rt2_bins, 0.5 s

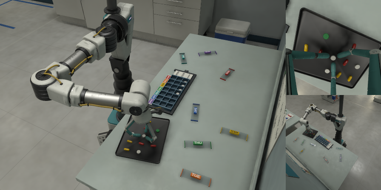R 318 -490 841, 0 0 -100, -8 -100 0, 27, tips 0 -20 168, 17 10 168, -17 10 168. Base. Camera 588 -1121 1744, -28 68 -68, 95 32 -7

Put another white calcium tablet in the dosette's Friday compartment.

0 128 129 125 128 128 128 225 128 131 128 125 126 128 131 126 128 128 128 128
